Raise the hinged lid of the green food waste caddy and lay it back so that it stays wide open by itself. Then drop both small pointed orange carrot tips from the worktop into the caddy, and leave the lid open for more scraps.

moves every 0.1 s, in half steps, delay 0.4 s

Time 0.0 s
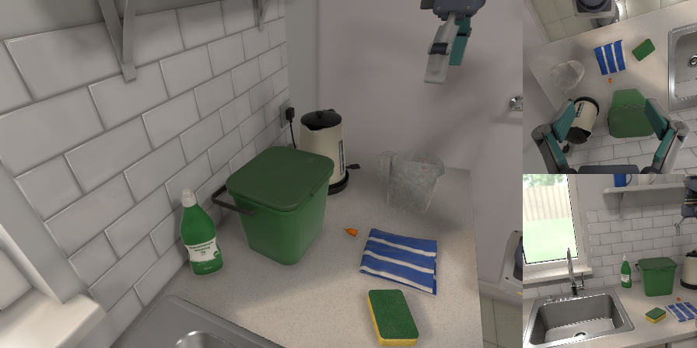C532 R569534371500600500436500423096e630504337

hold
R496504501
R488512503501502502500
R482520503503508507500
R480522504505514513500
R478524504507520517500
R472528505507524519500
R470532505506526521500
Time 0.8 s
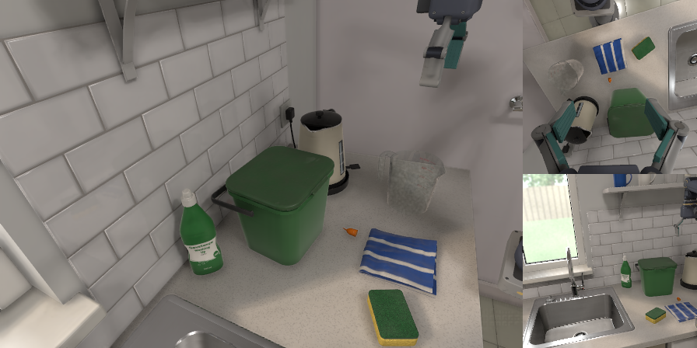C532 R567536371499600500435500424096e630504337

R470532505505528524500
R470530505504528526500
R469530504501526525500
R469530504501526525500
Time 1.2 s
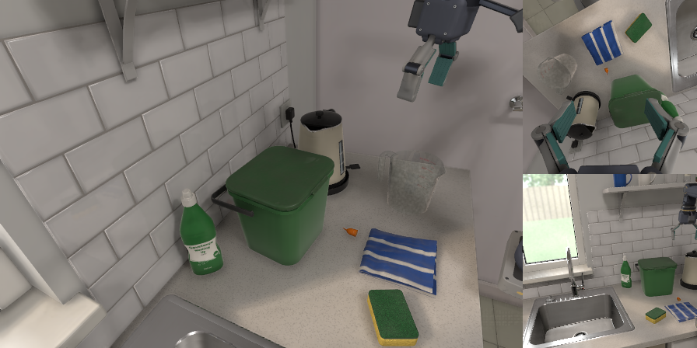C532 R562542372487599506424494436096e633504335

R471530503501526525500
R471530503499524526500
R469530504498524527500
R471530503496524527500
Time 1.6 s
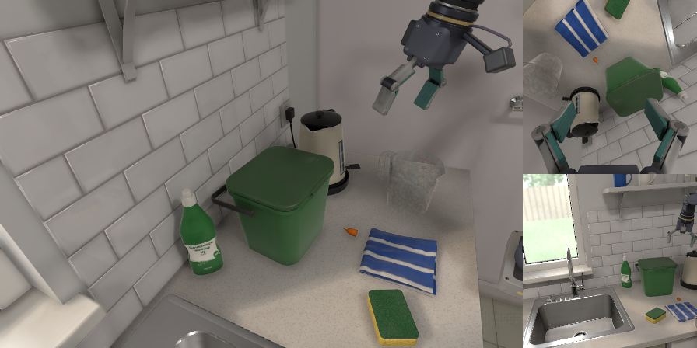C532 R555550373471595513414480453096e637505331

R471532503494522528500
R471532503494520528500
R469530504492520529500
R471528503491522527500
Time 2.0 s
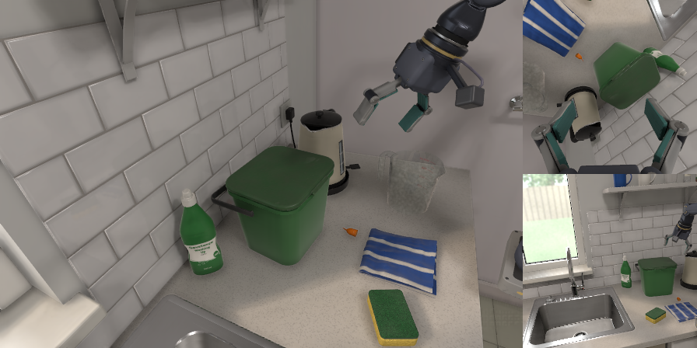C532 R548556374455587519412462470096e639506328

R472528505489522528500
R472528505489518528500
R472530505489518528500
R472528507488518529500
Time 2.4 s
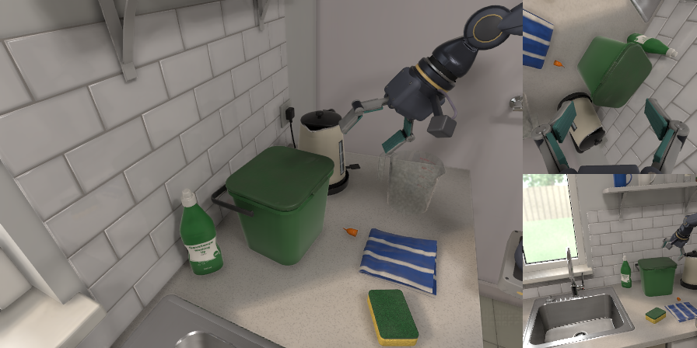C532 R541563375441577523419443487096e640506327

R471526507486516529500
R475524508487514527500
R481522507491512521500
R483520507492512518500
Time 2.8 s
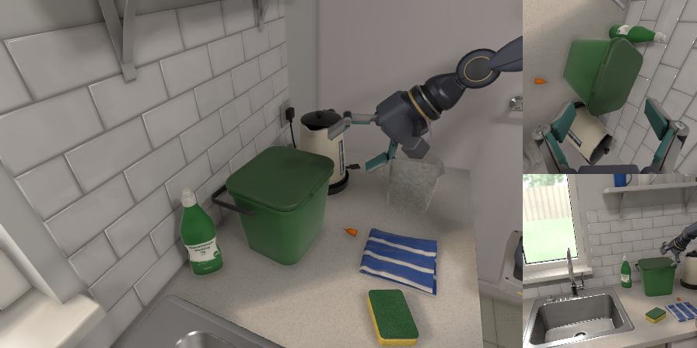C532 R535570376430566527433426504096e638505329

R483518505490510519500e477498535
R481518505490508519500
R483520505491508516500
R484518504494504511500
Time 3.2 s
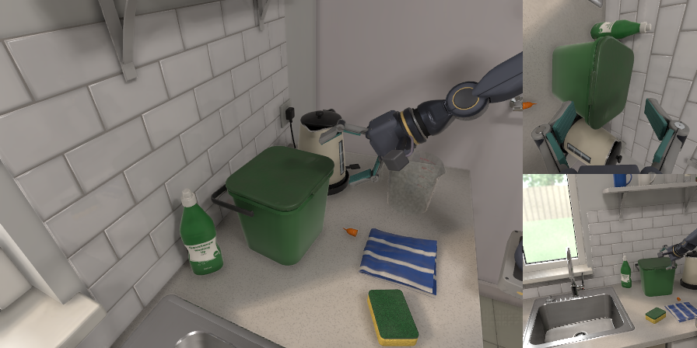C532 R530575378422555529448416518096e635504341

R488514503
R494506500
hold
hold
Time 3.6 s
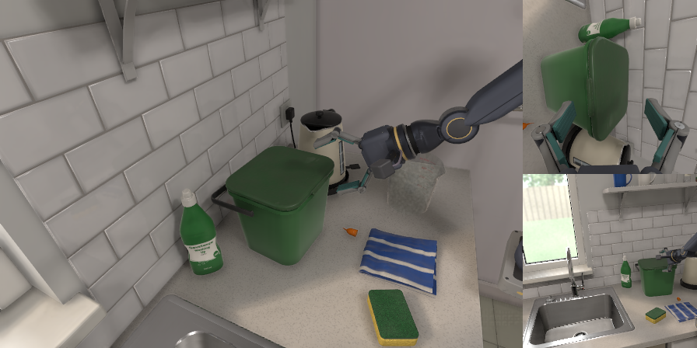C532 R526579379417546531461412526096e628504347

R492502507500502500500
R484504515
R481506516500502500500
R481506516502502499500
R482508515
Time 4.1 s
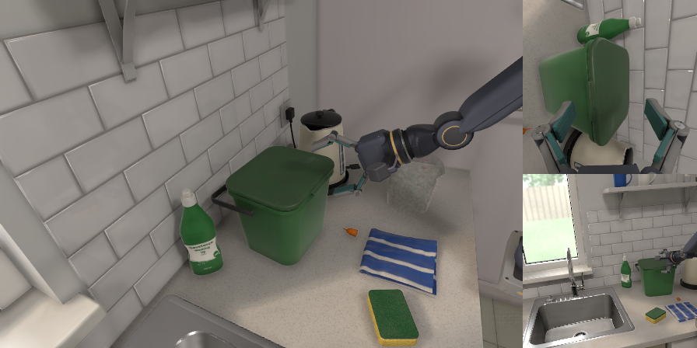C532 R525581379416545531462412527096e624503346

R485504512500502500500
R492494507
R498484501
R500478500
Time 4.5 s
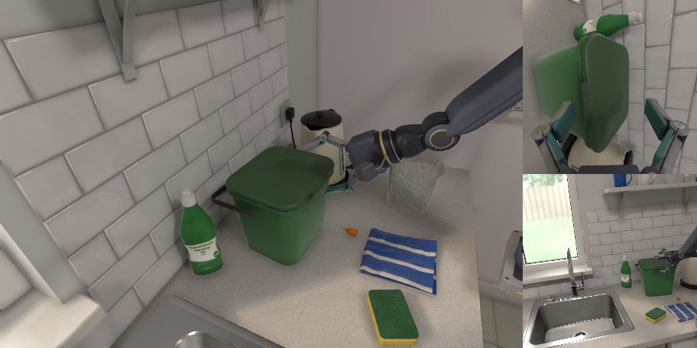C532 R521582382417546532462412527096e617504343

R498472501
R497464503
R491452506
R484440513
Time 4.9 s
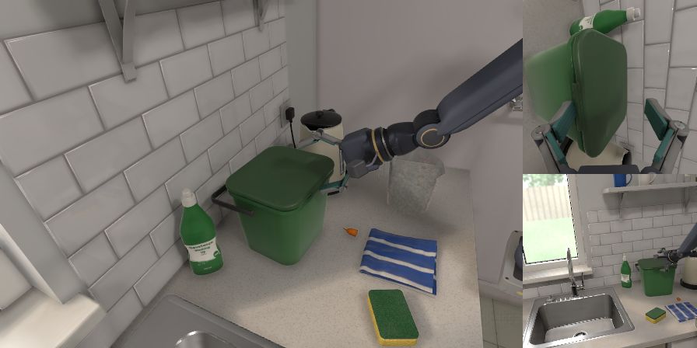C532 R519581384417546533462412528096e615504343

R473430519502502499500
R462430528503502503500
R455440533504502505500
R464460523
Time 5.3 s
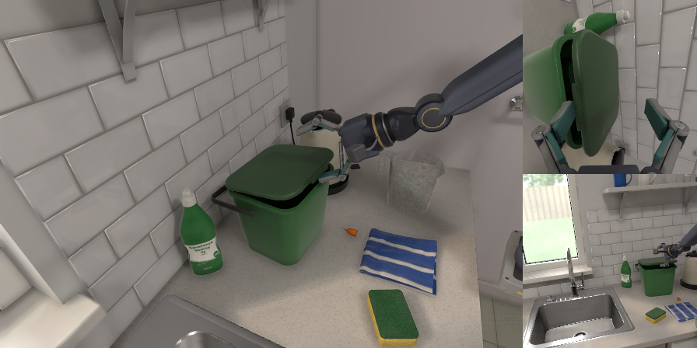C532 R518573385417546533462412528096e622503345

R477480518503502503500
R481488516504500505500
R480492514
R480492514
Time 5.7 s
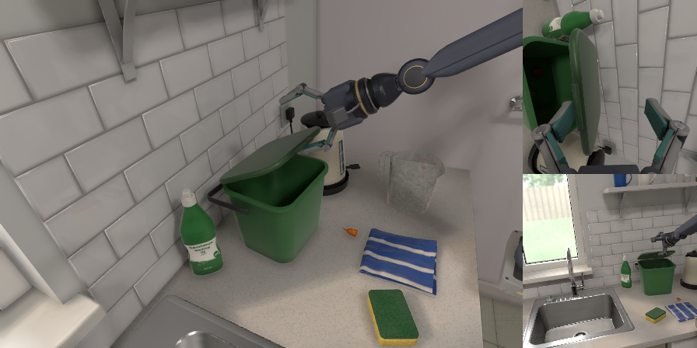C532 R510558390417544535463411527096e620503344

R482492515499498503500e479502502
R479492519501498504500e474504499
R460496531504498505500e452508497
R443498542504500505500e429514500
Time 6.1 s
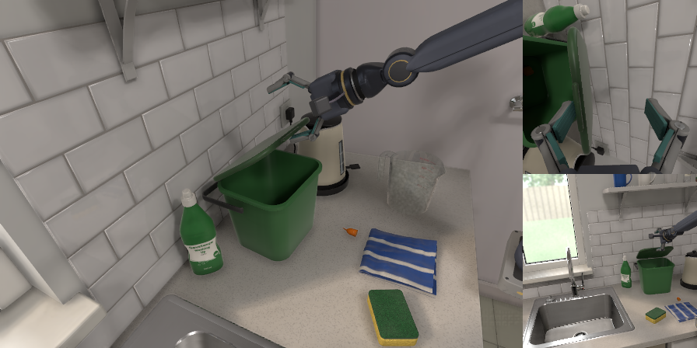C532 R505555394417542538465410525096e616504343

R441504540501500504500e429518506
R445508541e439520520
R456510536501502502500e455518528
R466510528500502500500
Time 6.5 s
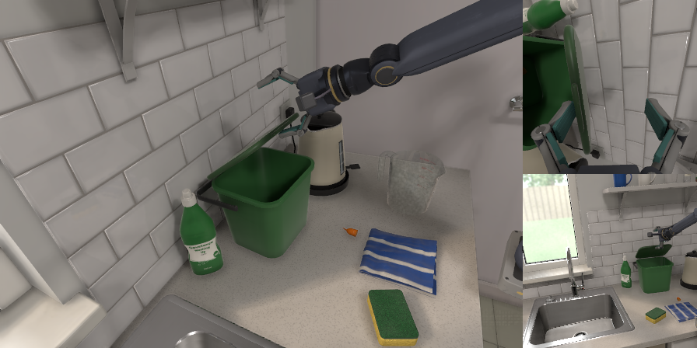C532 R501553397417540539467408524096e609505345

R474510521499502496500
R478506515497502493500
R482502514495502493500
R482498515494502490500
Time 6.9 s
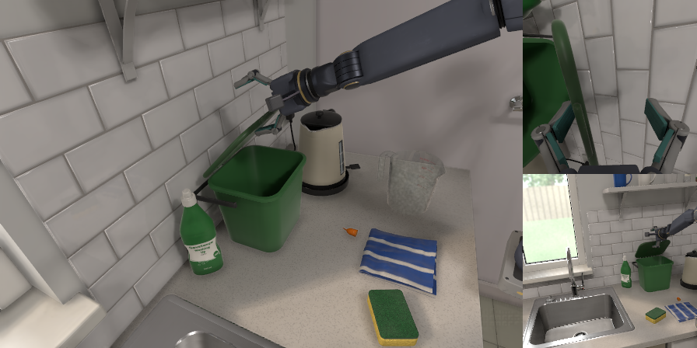C532 R487555407416537540469407522096e596509349

R480500514490500487500
R482498514490500487500
R486502508492500490500
R491500504
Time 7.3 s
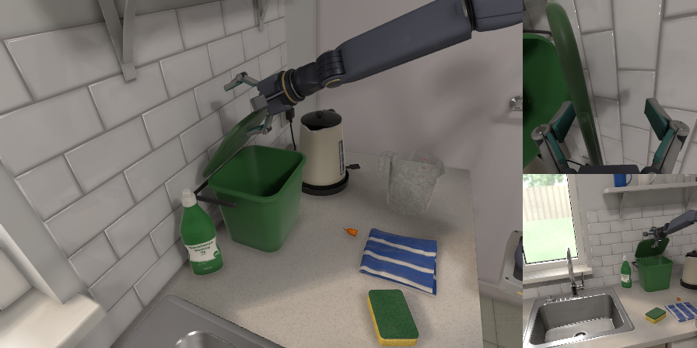C532 R482556411419542540466409525096e595511361

R494496502501502502500
R494494502503502503500
R494492502503500503500
R493490505504498505500
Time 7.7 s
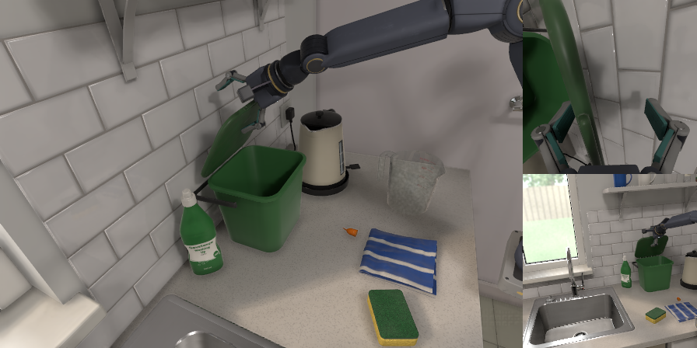C532 R479557414424553538457415531096e593517373

R493490505504500505500
R500488500
R505482496501500502500
R512482491
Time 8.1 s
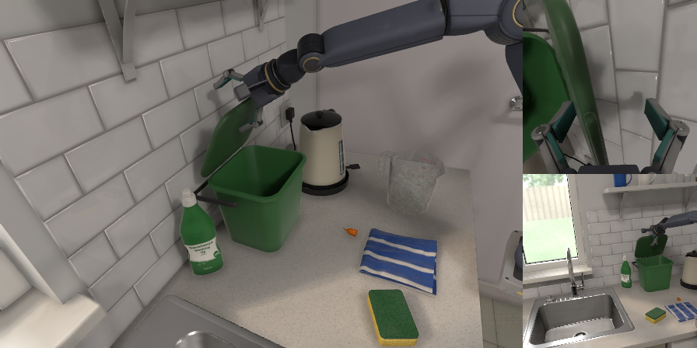C532 R477556414423551539458414531096e592517373

R518484486
R520488486
R518492486
R512496491
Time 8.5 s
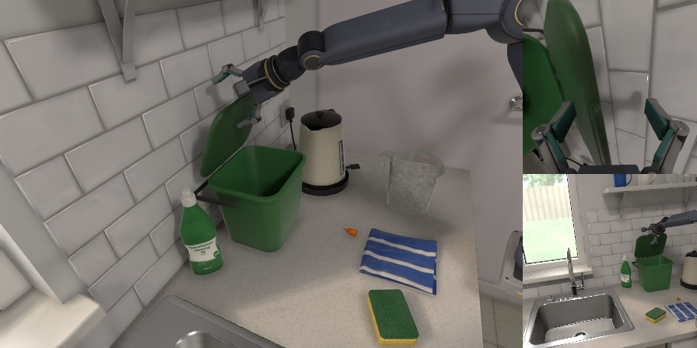C532 R477553414422549540460413529096e593516372

hold
hold
R496496501501500504500
R491490504505498507500
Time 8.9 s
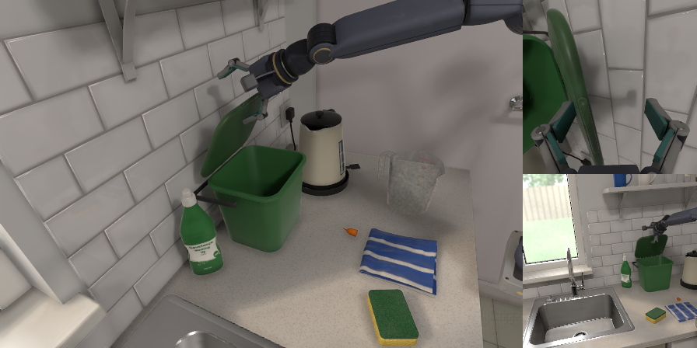C532 R481550411422548540460413529096e597513369

R483484507509498512500
R478478511512500515500
R478478509513500516500
R478482511511498517500
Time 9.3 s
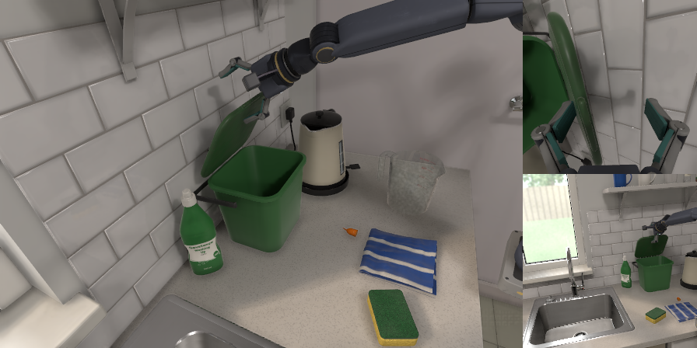C532 R482549411421547540462412528096e597513368

R480492510510498513500
R483506511
R488498507505500507500e459510445
R492484507506500509500e457512435
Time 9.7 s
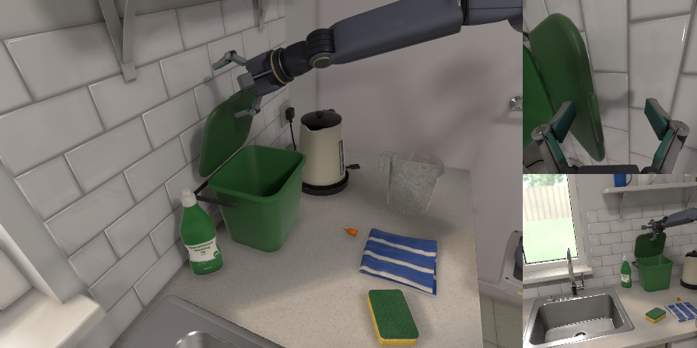C532 R477545413417536543471407521096e594513364

R489476500508498510500e467512449
R491486506507500508500
R488490509508500510500
R480492510510500513500
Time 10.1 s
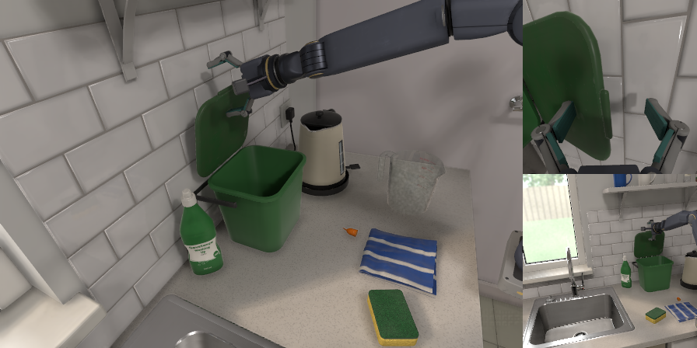C532 R473545415414528543477404516096e586514354

R478494511510500513500e465524488
R483496511509500512500
R487498510507500508500
R487498505
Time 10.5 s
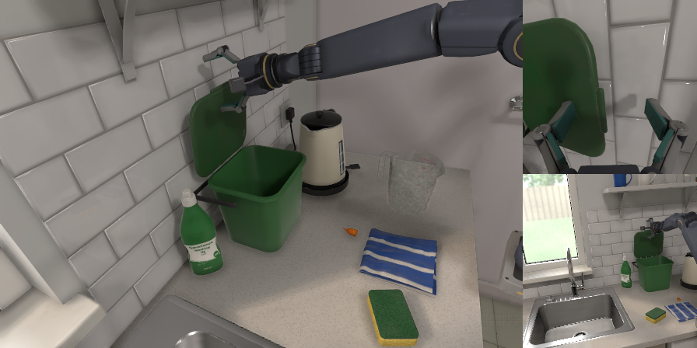C532 R471542416412519543484402510096e579517346

R493500505
hold
hold
hold
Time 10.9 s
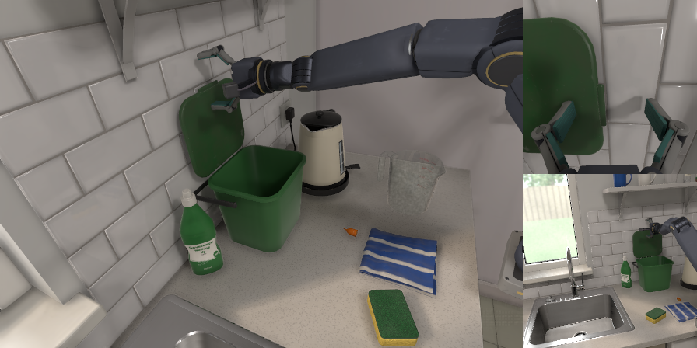C532 R467541418410509544492400504096e573522344

Re505496507
Re514490518
Re519488527
Re520488529
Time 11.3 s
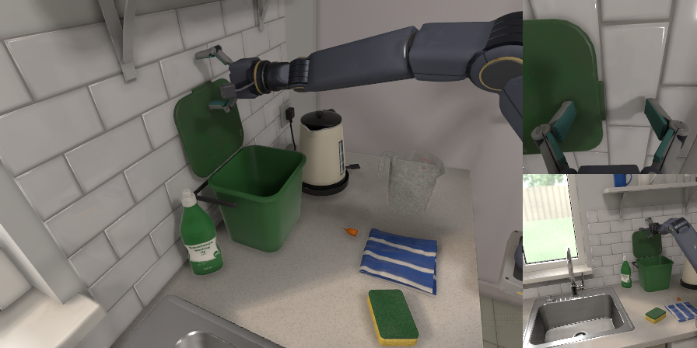C532 R466541418410508544492400504096e572522344

Re517490528
R500498500e517492526
Re514494525
R504500499500500500460e516492519
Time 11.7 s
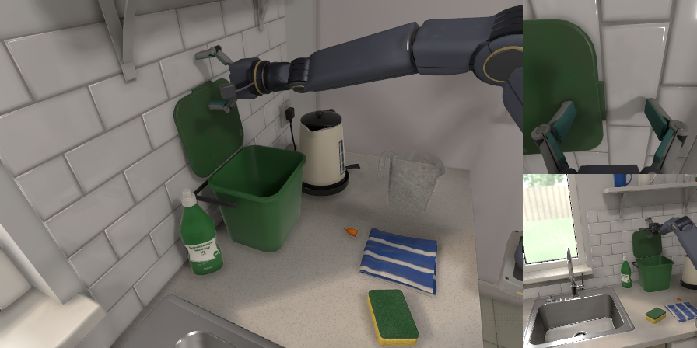C532 R466541418411508544492400504096e574521348

R518504491499500498460
R530508484496500495460
R532508483494500490500
R532512483490500480500
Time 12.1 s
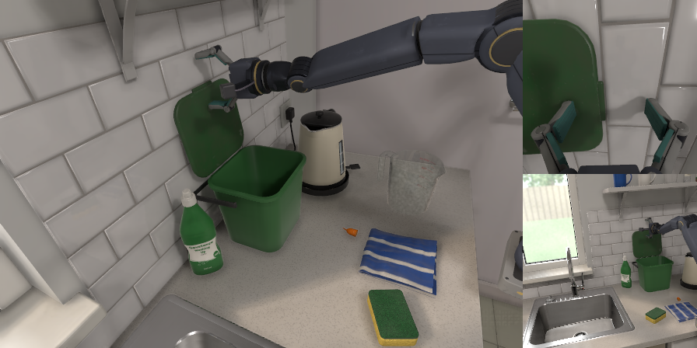C532 R466540418411508544492400504096e578519353

R536518482485500474500
R541522479484500470460
R543524479484500470460
R542526477484500470464
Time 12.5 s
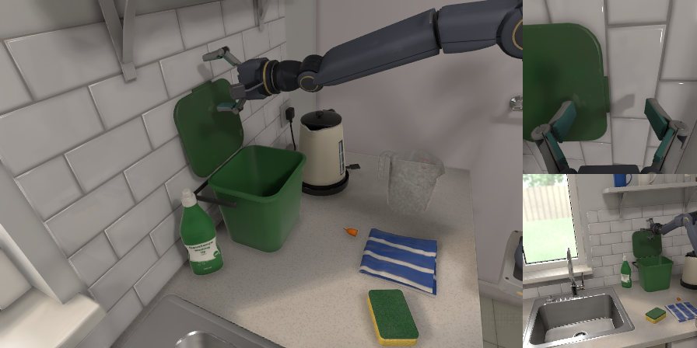C532 R471542415411513544488401506095e584515353

R542528477483498468500
R542530475483498468500
R540532476483500468500
R538534476483500468500
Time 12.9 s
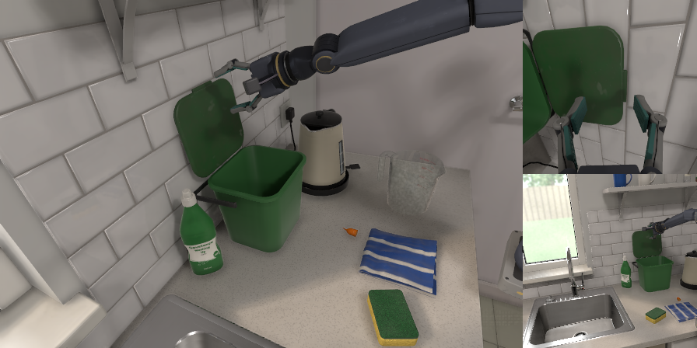C532 R480546411416536541468407517065e594511358

R538536481483500468500
R538536481483500468500
R538538481485500467500
R536540482485500467500
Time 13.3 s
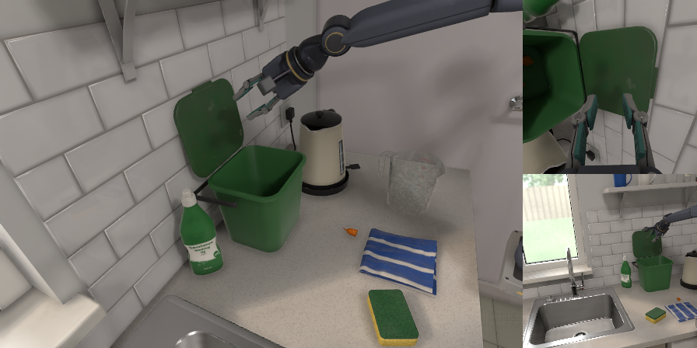C532 R490553406428560535447420528038e600509360

R534544482483500468500e485512521
R532544483483500468500
R532544483485502467500
R528544485485502467500
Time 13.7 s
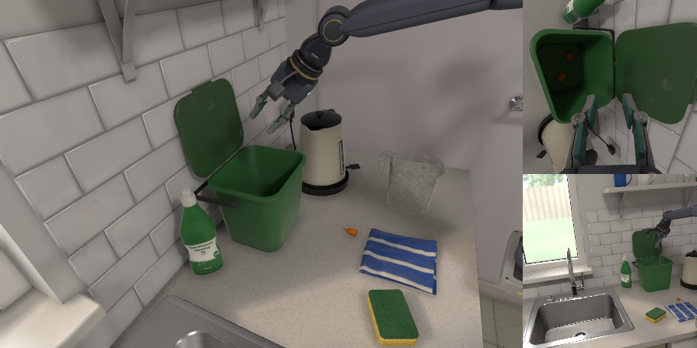C532 R497560402443577528431436535038e600510361

R525546488484500470500
R522546489485500472500
R514540492488500475500
R509534494490500480500
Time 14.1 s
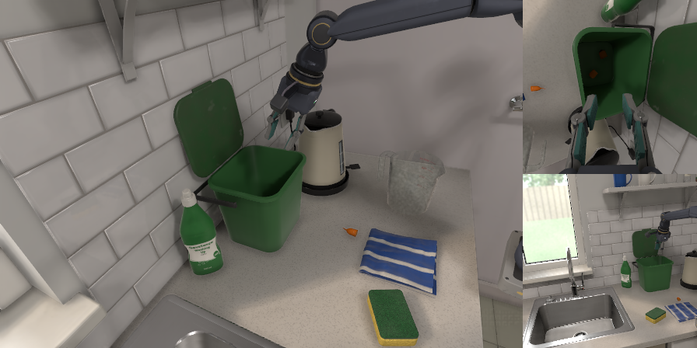C532 R506570398467593516417463542038e595512365

R506528498495500487500
R502522499498500494500
R500512500
hold
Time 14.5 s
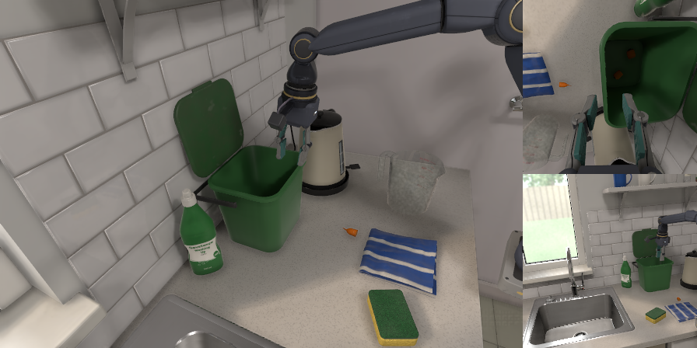C532 R510580395488599506412486545038e588517369

hold
R500502500
R498514501
R498526501
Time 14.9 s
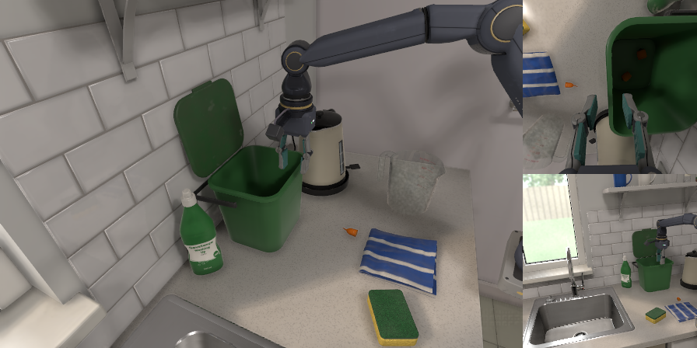C532 R511585395494600503411493546038e586520371

R498536501
R496542501
R498538501
R499528503
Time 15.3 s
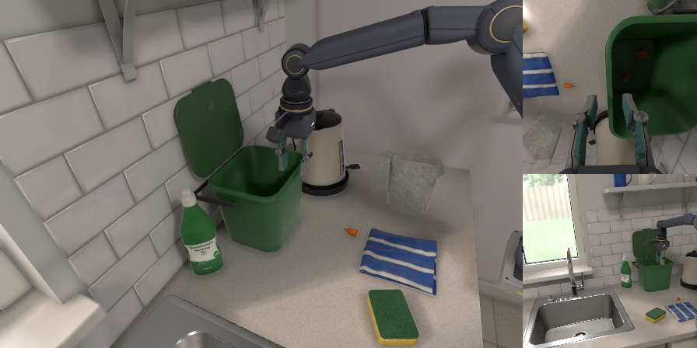C532 R511587395493600503411493546038e585520371

R501514502
R500504500
hold
hold
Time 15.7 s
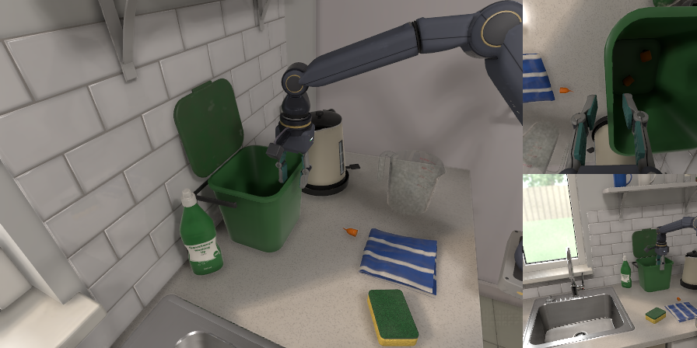C532 R511595395493600503411493546038e584521372

R500500500500500500462
hold
hold
hold
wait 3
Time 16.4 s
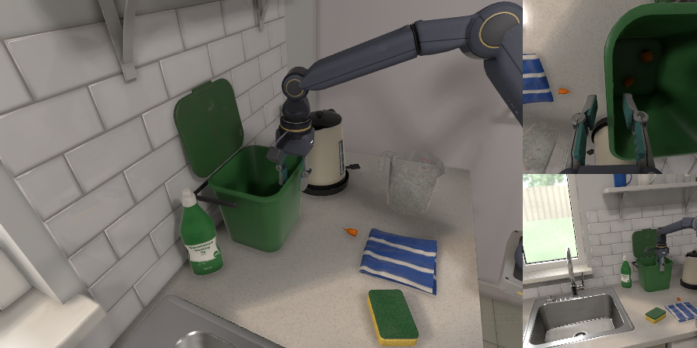C532 R510596395493600503411493546038e584522372

hold
hold
hold
R502500499499500498500
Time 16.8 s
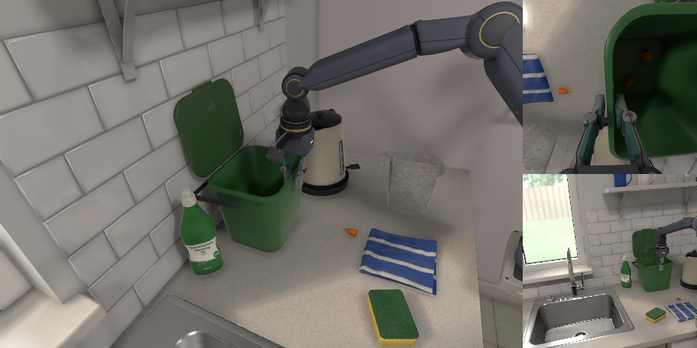C532 R510596395493600503411493546010e584522372

hold
hold
hold
hold
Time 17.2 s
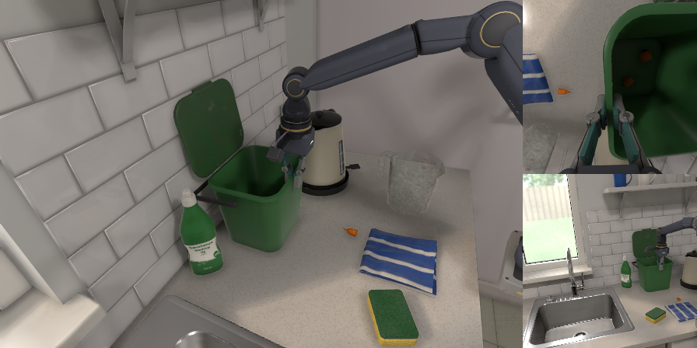C532 R510596395493600504412492546008e584521372

hold
R504500499
R510500494
R518498491
R525492486
R529490482501500502500
R531490479
R530492478504500505500
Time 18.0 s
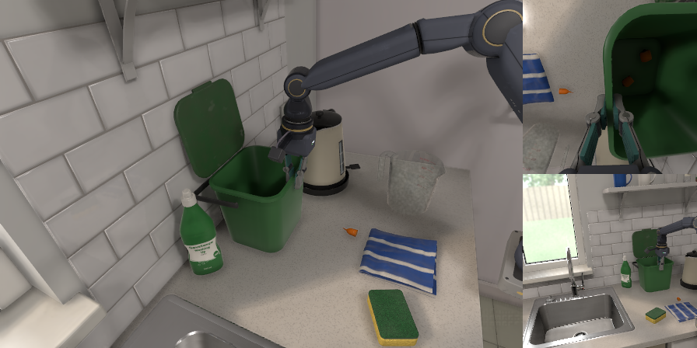C532 R511596395493600504412492546008e585521372

R530492478505500507500
R530494478503500507500e539476480
R527496476
R522496479503500503500
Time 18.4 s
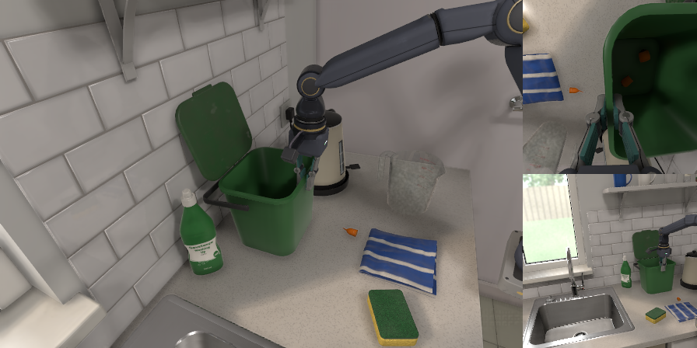C532 R517595392493600503411493546008e590516369

R515496483
R509498490
hold
hold
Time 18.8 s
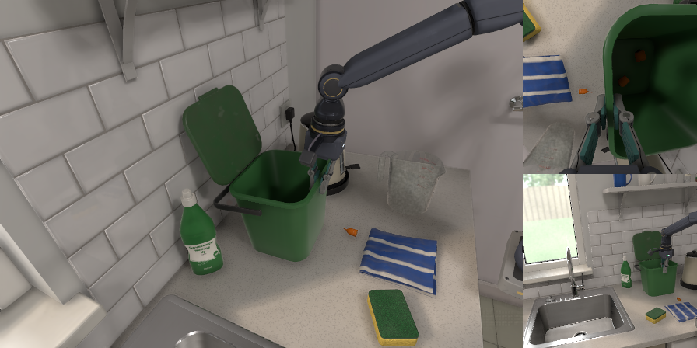C532 R525594386490599505412489546009e597511364

hold
R504498494
R510498487
R515498477
